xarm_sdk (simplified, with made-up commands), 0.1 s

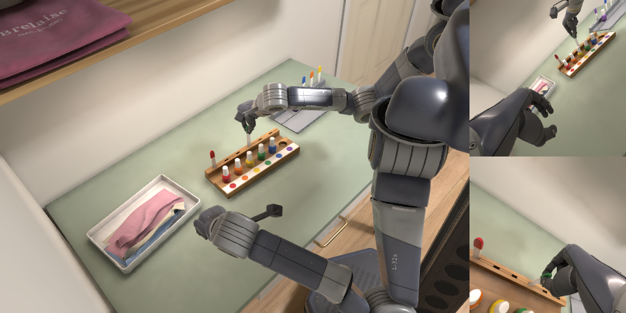R 567 -60 118, 8 -5 -100, 90 -42 10, 0, tips 15 38 124, 17 52 125, 6 45 63, -10 43 56, -22 42 51. L 394 349 158, 8 -4 -100, -86 50 -9, 21, tips 15 -28 124, 23 -65 125, 6 -65 125, -10 -40 66, -21 -39 59. Base. Camera 64 702 895, 43 -57 -70, -84 -53 -8
right.set_servo_cartesian([567.4, -60.4, 118.0, 174.5, 0.3, 65.2])
right.set_gripper_position(0)
right.move_thumb(14.9, 38.3, 123.9)
right.move_index(16.9, 52.2, 125.3)
right.move_middle(6.4, 44.8, 63.0)
right.move_ring(-10.2, 43.5, 55.7)
right.move_little(-22.1, 41.8, 50.5)
left.set_servo_cartesian([393.6, 349.2, 157.6, -175.0, 0.2, -119.9])
left.set_gripper_position(190)
left.move_thumb(14.8, -28.4, 123.9)
left.move_index(23.5, -64.7, 125.2)
left.move_middle(6.2, -64.8, 125.1)
left.move_ring(-9.8, -40.0, 66.1)
left.move_little(-21.5, -39.1, 59.4)
base.move(0.0, 0.0, 0.0)

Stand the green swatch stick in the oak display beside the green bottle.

right.set_servo_cartesian([567.6, -60.2, 114.6, 174.5, 0.4, 65.2])
right.move_thumb(17.9, 58.3, 115.9)
right.move_index(20.4, 32.0, 115.5)
right.move_ring(-10.5, 42.9, 56.0)
right.move_little(-21.4, 41.4, 50.8)
left.set_servo_cartesian([393.7, 349.2, 157.5, -175.0, 0.2, -119.9])
left.set_gripper_position(191)
left.move_thumb(14.6, -28.4, 124.3)
left.move_index(23.6, -65.5, 125.1)
left.move_middle(6.2, -65.4, 125.0)
left.move_ring(-9.8, -39.9, 66.2)
left.move_little(-20.9, -39.4, 58.7)
